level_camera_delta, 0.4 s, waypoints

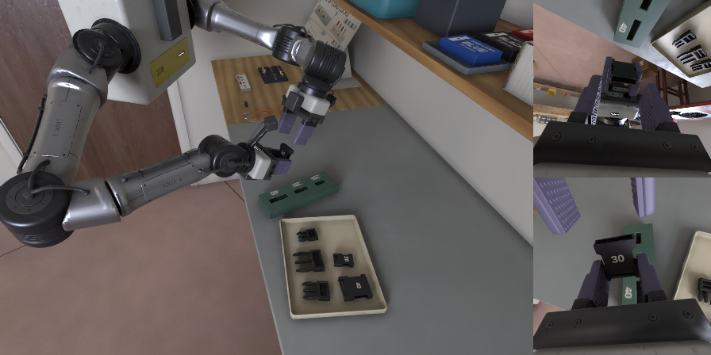R 19 510 639, 72 49 49, 56 1 -83, 38. L 52 448 664, -39 88 -27, 56 0 -83, 50. Camera 642, -1 66 75, 100 2 0

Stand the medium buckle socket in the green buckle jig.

R498499501500500499493 L488527492501501500500
